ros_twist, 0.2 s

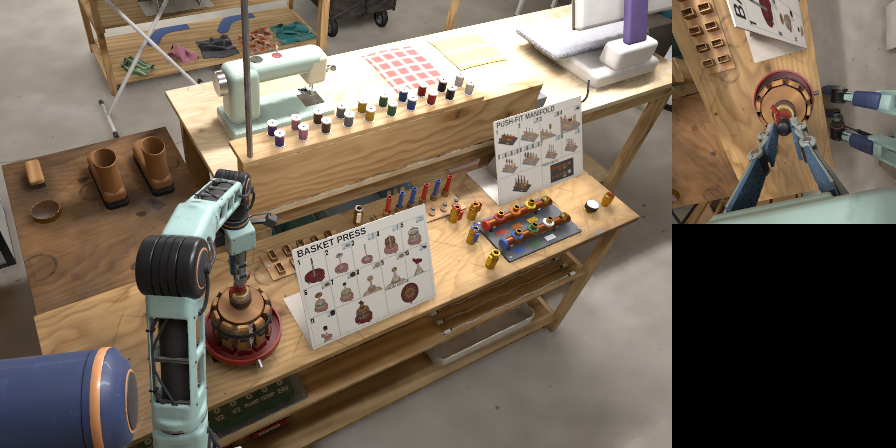R 491 -188 292, 0 0 -100, -98 -18 0, 23. Base. Camera -363 -43 1378, 63 -28 -72, -33 -94 8

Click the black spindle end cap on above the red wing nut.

twist: {linear: {x: 0.000, y: 0.000, z: -0.038}, angular: {x: 0.00, y: 0.00, z: 0.00}}
gripper: {position: 0.012}
cmd_vel: {linear: {x: 0.000, y: 0.000}, angular: {z: 0.00}}
